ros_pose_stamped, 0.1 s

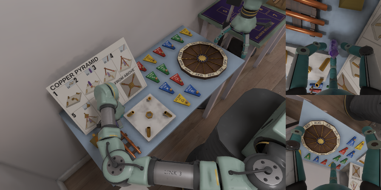R 402 -274 246, 0 0 -100, 0 100 0, 142, tips 0 -82 147, 71 41 147, -71 41 147. L 567 331 54, 0 0 -100, 69 72 0, 40, tips 0 29 146, 24 -14 146, -24 -14 146. Base. Camera 164 454 876, 43 -32 -84, -67 -74 -7
right_pose: {position: {x: 0.4016, y: -0.2735, z: 0.2458}, orientation: {x: -0.002, y: -1.000, z: 0.000, w: 0.001}}
right_gripper: {position: 0.1421}
right_thumb: {thumb_x: 0.0000, thumb_y: -0.0818, thumb_z: 0.1467}
right_index: {index_x: 0.0707, index_y: 0.0408, index_z: 0.1467}
right_middle: {middle_x: -0.0707, middle_y: 0.0408, middle_z: 0.1467}
left_pose: {position: {x: 0.5665, y: 0.3306, z: 0.0544}, orientation: {x: -0.373, y: -0.928, z: 0.000, w: 0.001}}
left_gripper: {position: 0.0401}
left_thumb: {thumb_x: 0.0000, thumb_y: 0.0290, thumb_z: 0.1460}
left_index: {index_x: 0.0235, index_y: -0.0137, index_z: 0.1457}
left_middle: {middle_x: -0.0242, middle_y: -0.0141, middle_z: 0.1455}
base: {forward: 0.0000, left: 0.0000, turn_left: 0.000}

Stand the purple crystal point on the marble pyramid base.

right_pose: {position: {x: 0.4015, y: -0.2735, z: 0.2458}, orientation: {x: -0.002, y: -1.000, z: 0.000, w: 0.001}}
left_pose: {position: {x: 0.5664, y: 0.3304, z: 0.0531}, orientation: {x: -0.374, y: -0.928, z: -0.001, w: 0.000}}
left_gripper: {position: 0.0441}
left_thumb: {thumb_x: 0.0000, thumb_y: 0.0304, thumb_z: 0.1464}
left_index: {index_x: 0.0259, index_y: -0.0153, index_z: 0.1462}
left_middle: {middle_x: -0.0263, middle_y: -0.0155, middle_z: 0.1460}
base: {forward: 0.0001, left: 0.0002, turn_left: 0.000}
